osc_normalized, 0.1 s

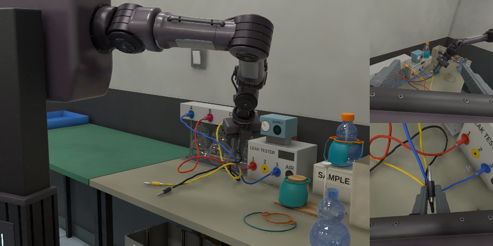R 471 -357 150, 39 27 -88, 65 -76 5, 12. L 493 158 478, 15 -99 -7, -98 -16 13, 110. Base. Camera -958 -907 522, 87 45 -18, 46 -89 0

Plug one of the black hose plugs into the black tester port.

[0.006, -0.022, -0.019, 0.016, 0.006, -0.081, 1.00, 0.000, 0.000, 0.000, 0.000, 0.000, 0.000, -1.00, 0.000, 0.000, 0.000]
